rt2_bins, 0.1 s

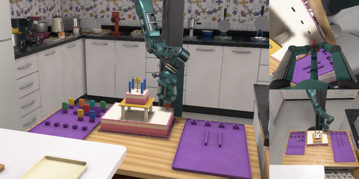R -8 429 118, -6 -4 -100, -99 -12 6, 4, tips 0 -7 147, 15 8 152, -6 4 148. Base. Camera 347 1959 653, -11 -95 -29, -99 12 1

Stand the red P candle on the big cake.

0 128 128 126 128 128 128 240 128 128 128 128 128 128 128 128 128 128 128 128
